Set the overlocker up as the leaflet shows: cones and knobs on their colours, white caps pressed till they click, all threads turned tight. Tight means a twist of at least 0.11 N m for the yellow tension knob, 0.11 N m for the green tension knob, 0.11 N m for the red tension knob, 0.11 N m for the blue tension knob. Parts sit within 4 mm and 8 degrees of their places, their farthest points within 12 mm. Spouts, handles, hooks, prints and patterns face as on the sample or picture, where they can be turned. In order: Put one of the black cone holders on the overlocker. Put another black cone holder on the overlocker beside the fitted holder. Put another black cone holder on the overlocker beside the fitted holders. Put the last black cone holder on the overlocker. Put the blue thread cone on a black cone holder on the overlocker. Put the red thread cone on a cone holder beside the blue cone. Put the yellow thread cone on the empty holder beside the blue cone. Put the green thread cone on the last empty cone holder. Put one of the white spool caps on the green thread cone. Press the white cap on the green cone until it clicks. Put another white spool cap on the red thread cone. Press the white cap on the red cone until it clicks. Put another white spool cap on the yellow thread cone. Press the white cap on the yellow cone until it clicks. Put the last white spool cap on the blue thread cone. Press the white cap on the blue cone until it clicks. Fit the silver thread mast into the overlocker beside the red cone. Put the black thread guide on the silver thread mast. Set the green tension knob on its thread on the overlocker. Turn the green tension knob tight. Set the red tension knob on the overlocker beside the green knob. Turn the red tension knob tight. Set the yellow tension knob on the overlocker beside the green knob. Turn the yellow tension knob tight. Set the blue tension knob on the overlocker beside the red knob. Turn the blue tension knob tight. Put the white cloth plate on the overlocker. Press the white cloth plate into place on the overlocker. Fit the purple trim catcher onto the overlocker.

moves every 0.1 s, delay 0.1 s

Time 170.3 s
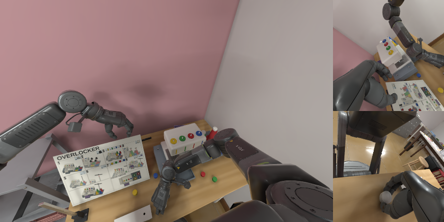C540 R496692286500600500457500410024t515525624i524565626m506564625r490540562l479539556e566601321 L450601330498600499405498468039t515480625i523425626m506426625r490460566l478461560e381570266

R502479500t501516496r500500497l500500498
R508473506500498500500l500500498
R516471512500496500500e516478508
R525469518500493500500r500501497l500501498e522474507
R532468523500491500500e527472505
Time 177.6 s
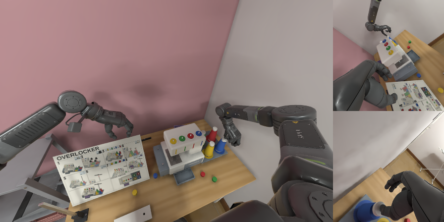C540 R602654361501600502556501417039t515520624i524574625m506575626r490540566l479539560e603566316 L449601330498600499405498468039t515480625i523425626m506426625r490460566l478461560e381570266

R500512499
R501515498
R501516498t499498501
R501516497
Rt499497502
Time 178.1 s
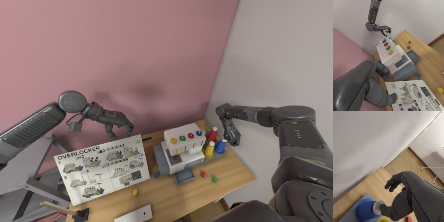C540 R603654362500600505556504417038t515521623i524574625m506575626r490540566l479539560e604567317 L450601331499600499405498468039t515480625i523425626m506426625r490460566l478461560e382570267

hold
Rt499497502
R501513498
R500498498498500499500t499496502
R498483497500499500500
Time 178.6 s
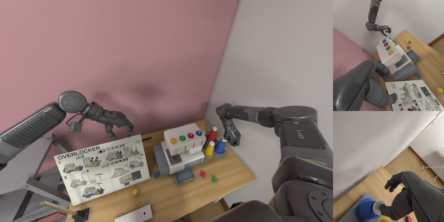C540 R603654362499600505556505417039t515520624i524574625m506575626r490540566l479539560e604566317 L450601331499600499405498468039t515480625i523425626m506426625r490460566l478461560e382570267

R492479495500495500500t499499500
R484485488499490499500t500502499
R477492483499485499500
R473495481500483499500
R472497481500482499500
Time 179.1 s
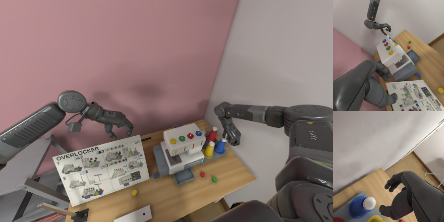C540 R594648356499600505570504428040t515519625i524574625m506575626r490540566l479539560e609562311 L449601330498600499405498468039t515480625i523425626m506426625r490460566l478461560e381570266

R473498481499481499500
R473499481499481500500
R473498481500482500500
R473498480500482499500e496497504
R472498481499482499500
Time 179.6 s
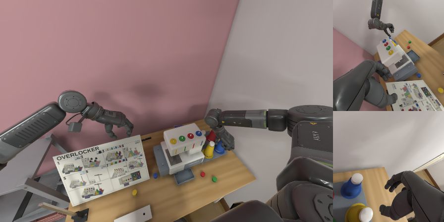C540 R581647347498600504588503453040t515519625i524574625m506575626r490540566l479539560e609562311 L449601330498600499405498468039t515480625i523425626m506426625r490460566l478461560e381570266

R472497482499482500500
R472498481500481500500
R473498481500482500500
R473498480499482499500
R473498480499481499500
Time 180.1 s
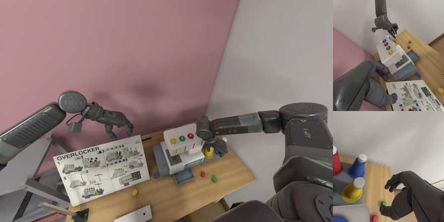C540 R567647337498600503599502486040t515519625i524574625m506575626r490540566l479539560e605563315 L449601330498600499405498468039t515480625i523425626m506426625r490460566l478461560e381570266

R473498481500482500500
R472498481500482500500
R472498481500482500500e478503515
R473498481500481499500
R473497482499481499500
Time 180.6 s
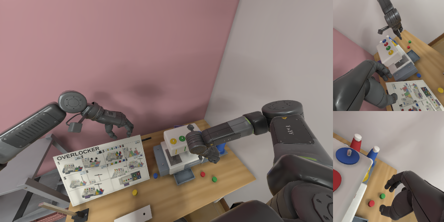C540 R552646327498600502598501521040t515519625i524574625m506575626r490540566l479539560e596565322 L450601330498600499405498468039t515480625i523425626m506426625r490460566l478461560e381570266

R473498481499482500500
R473498481500482500500
R472498481500482500500
R473498481499482499500
R473499481499481499500
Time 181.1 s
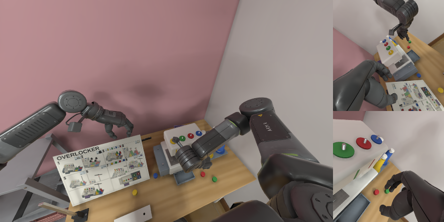C540 R537645317499600501584500554040t515519625i524574625m506575626r490540566l479539560e581568329 L450601330498600499405498468039t515480625i523425626m506426625r490460566l478461560e381570266

R475498482500483500500e463501510
R480498485500486500500e466495509
R487499490500491500500e475494506
R493499494500495500500
hold
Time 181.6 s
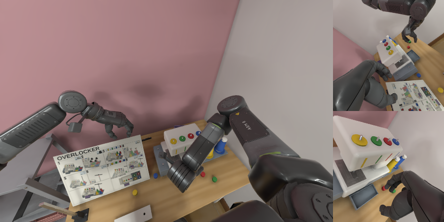C540 R526645309500600500566500575040t515519625i524574625m506575626r490540566l479539560e564569334 L450601330498600499405498468039t515480625i523425626m506426625r490460566l478461560e382570266

hold
hold
hold
hold
R501500500
hold
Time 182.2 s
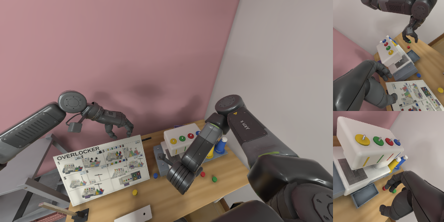C540 R525645309500600500565500576040t515519625i524574625m506575626r490540566l479539560e563569334 L450601330498600499405498468039t515480625i523425626m506426625r490460566l478461560e381570266

R501500500
hold
hold
hold
B497505500
B491513500
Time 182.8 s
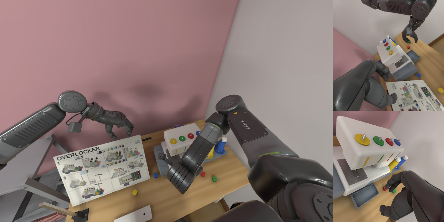C540 R525645309500600500565500576040t515519625i524574625m506575626r490540566l479539560e563569334 L450601330498600499405498468039t515480625i523425626m506426625r490460566l478461560e381570266

B485522500
B479531500
B474539500
B470545500
B467550500
